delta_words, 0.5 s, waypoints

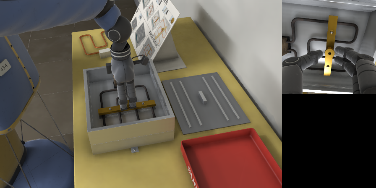R -83 651 733, 0 100 0, 22 0 -97, 32, tips 0 -28 176, 15 26 178, -15 26 178. Camera 1580, -3 65 76, 100 5 0

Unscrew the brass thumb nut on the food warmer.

R right 2 cw 54 open 1t500500500i500500500m500500500
